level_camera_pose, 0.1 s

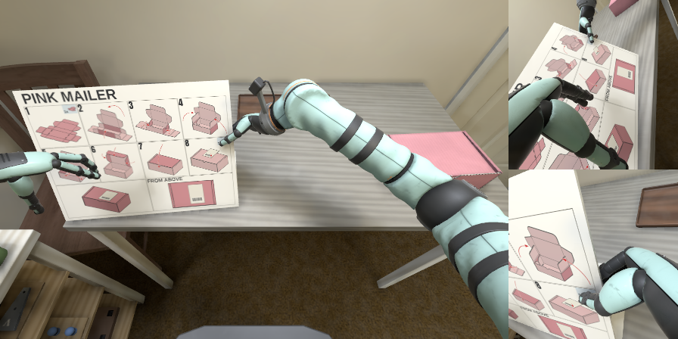R -68 382 378, -81 46 -35, -9 49 86, 0, tips 13 33 103, 17 42 104, 2 43 104. L -330 353 226, 6 100 6, -71 9 -70, 81, tips 12 11 103, 18 -89 104, 3 -89 105. Base. Head 0 43. Camera 1334, 0 79 61, 100 0 0
R483595344419546465491549586000t500500500i500500500m500500500 L417588307506600506429509430081t500500500i500500500m500500500 B500500500 E500500

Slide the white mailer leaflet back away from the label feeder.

R494596343418546465492550586000t502519491i499487493m501494496 L418588307506600506429508430080t500499501
